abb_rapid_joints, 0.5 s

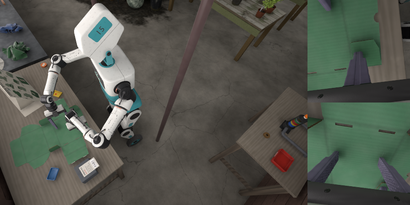R joints 73 20 -96 72 -87 57 -44, 510 -7 18, -1 38 -93, -100 -3 0, 100. L joints 69 33 -93 104 69 -81 -15, 404 117 23, 0 1 -100, -100 -3 0, 0. Torso joints 392. Base. Camera 278 771 1329, -34 -39 -85, -85 52 10
T_ROB_R: MoveAbsJ [72.5,19.8,-96.1,72.0,-86.6,56.7,-43.5], vmax, fine, tool0;
T_ROB_R: g_MoveTo 100.0;
T_ROB_L: MoveAbsJ [69.0,32.8,-93.3,103.9,69.0,-80.7,-15.1], vmax, fine, tool0;
T_ROB_L: g_MoveTo 0.0;
Set_torso [391.6];
Set_base [0.0,0.0,0.0];

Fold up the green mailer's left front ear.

T_ROB_R: MoveAbsJ [70.9,19.0,-97.0,70.8,-87.5,55.2,-43.6], vmax, fine, tool0;
T_ROB_R: g_MoveTo 100.1;
T_ROB_L: MoveAbsJ [72.8,31.6,-89.9,103.0,73.7,-84.8,-16.2], vmax, fine, tool0;
Set_torso [390.4];
Set_base [0.0,0.1,0.0];
